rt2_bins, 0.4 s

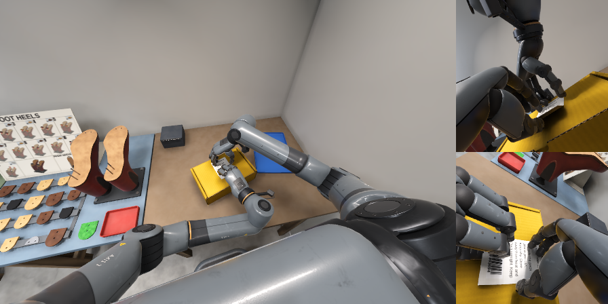R 515 -123 94, -9 -7 -99, 30 95 -10, 54, tips 17 13 124, 27 85 125, 6 81 123, -16 81 121. L 444 -121 104, 67 23 -70, -67 -21 -71, 20, tips 17 -28 123, 25 -63 125, 6 -64 125, -14 -64 121. Base. Head -17 52. Camera 120 -22 683, 59 -18 -78, -30 -95 0

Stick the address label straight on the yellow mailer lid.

0 128 128 128 128 128 128 90 128 128 128 128 125 128 128 129 129 128 128 128 119 126 128 128 128 128 203 127 127 129 128 128 128 128 128 128 128 128 128 128 128 128 128 128
